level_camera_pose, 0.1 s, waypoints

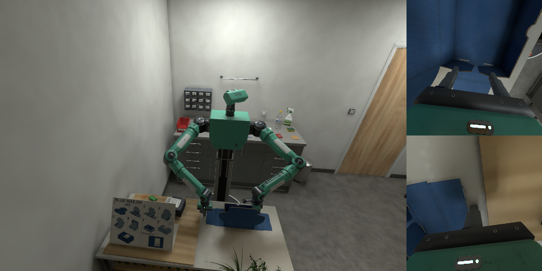R 39 1230 959, 0 100 0, -99 0 10, 0. L 398 1166 917, 0 100 -3, 10 3 99, 75. Base. Camera 2122, 1 49 87, 100 -2 0
R510807490500600500401500510000 L600792479500600497510503599075 B500500500

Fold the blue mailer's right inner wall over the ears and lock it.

R512807489500600500401500511000 L600795480500600500510500600083
